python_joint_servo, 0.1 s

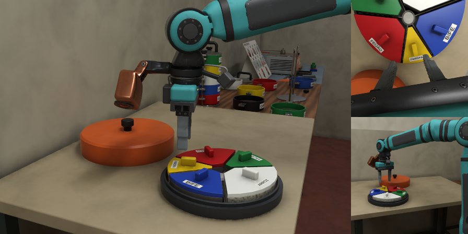R joints -35 2 102 -1 75 13, 562 347 100, 1 0 -100, -38 93 -1, 57. Camera 221 979 354, 48 -83 -28, -87 -50 1
arm.servo_j([-0.609, 0.027, 1.785, -0.009, 1.316, 0.225])
arm.gripper.move(0.057)

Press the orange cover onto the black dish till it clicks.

arm.servo_j([-0.498, 0.102, 1.651, -0.006, 1.381, 0.128])
arm.gripper.move(0.063)
